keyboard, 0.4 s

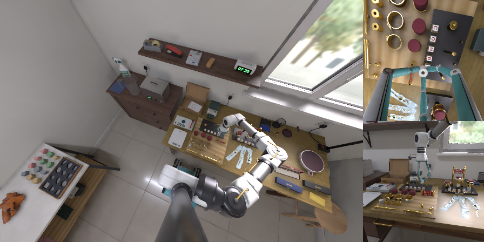R 368 1142 398, 0 100 -1, 67 1 74, 18, tips 0 -16 198, 13 8 198, -13 8 198. Base. Camera 1256, 0 91 42, 100 0 0

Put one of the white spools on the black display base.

> d35 f2 w41 x15
